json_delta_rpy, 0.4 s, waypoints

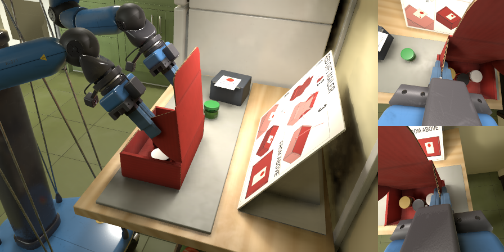R 457 -75 166, 67 8 -74, 13 -99 1, 6. L 442 141 166, 67 2 -74, 2 -100 -1, 6. Base. Camera 703 -573 547, -26 79 -56, 94 34 4

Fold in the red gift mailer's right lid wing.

{"right": {"position": {"x": -18.7, "y": 4.9, "z": -21.0}, "rotation": {"roll": 3.9, "pitch": -14.9, "yaw": -7.6}, "grip": 0.01}, "left": {"position": {"x": -19.4, "y": -8.0, "z": -20.8}, "rotation": {"roll": -1.7, "pitch": -15.4, "yaw": 6.6}, "grip": 0.01}, "base": {"forward": -0.2, "left": 0.3, "turn_left": 0.0}}
